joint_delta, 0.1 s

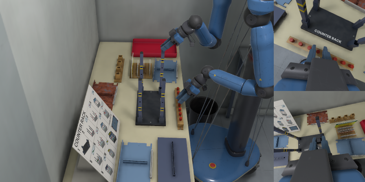R joints -42 -2 141 -34 -104 31, 430 -60 344, 70 -9 -71, -13 -99 0, 18. L joints -47 -27 114 -35 -66 63, 348 96 87, 64 7 -77, 12 -99 0, 25. Torso joints 745. Base. Camera 717 1419 1246, -7 -77 -63, -100 10 0

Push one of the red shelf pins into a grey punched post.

R500484491503521514482 L497504469492519519500 B500500500
